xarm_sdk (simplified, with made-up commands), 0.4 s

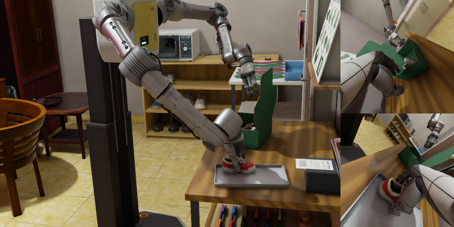R 605 -286 33, 18 11 -98, -29 95 6, 74, tips 11 6 134, 25 96 135, 7 96 136, -11 97 132. L 531 236 153, 38 -13 -92, -18 96 -21, 40, tips 14 -22 134, 25 -79 135, 6 -78 135, -12 -79 131. Base. Camera 1005 -1644 673, -41 86 -30, 91 42 -5
right.set_servo_cartesian([605.2, -285.5, 32.9, 176.7, 11.9, -163.7])
right.set_gripper_position(606)
right.move_thumb(11.3, 5.9, 134.1)
right.move_index(25.1, 96.1, 135.5)
right.move_middle(6.9, 96.0, 135.5)
right.move_ring(-11.3, 96.7, 131.6)
left.set_servo_cartesian([531.1, 236.3, 153.3, -167.0, 19.8, -165.1])
left.set_gripper_position(329)
left.move_thumb(13.9, -22.3, 134.4)
left.move_index(24.6, -78.8, 135.2)
left.move_middle(6.3, -78.4, 135.5)
left.move_ring(-11.6, -79.3, 131.4)
base.move(0.0, 0.0, 0.0)

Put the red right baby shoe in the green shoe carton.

right.set_servo_cartesian([605.0, -285.7, 33.5, 176.7, 11.9, -163.7])
right.set_gripper_position(532)
right.move_thumb(12.2, 9.4, 134.1)
right.move_index(25.1, 91.1, 135.5)
right.move_middle(6.9, 91.5, 135.5)
right.move_ring(-11.3, 93.2, 131.6)
left.set_servo_cartesian([530.9, 236.2, 153.5, -167.0, 19.8, -165.1])
left.set_gripper_position(330)
left.move_thumb(13.9, -22.4, 134.4)
left.move_index(24.3, -79.0, 135.4)
left.move_middle(6.3, -78.0, 135.6)
left.move_ring(-11.6, -78.6, 131.4)
base.move(0.0, -0.1, 0.0)
